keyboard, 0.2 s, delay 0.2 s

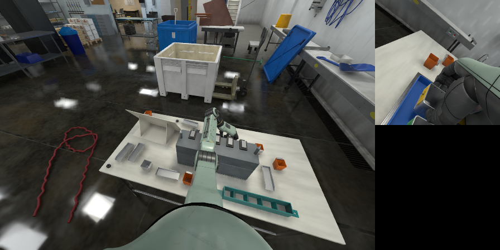R 296 737 598, 9 100 -2, 96 -9 -27, 50, tips 19 21 149, 31 90 150, 8 90 150, -13 52 68. Base. Head 15 45. Camera 883, 0 71 71, 100 0 0

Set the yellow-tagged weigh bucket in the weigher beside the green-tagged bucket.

> w1 z2 thumb 0 -8 1 index 0 5 1 middle 0 4 1
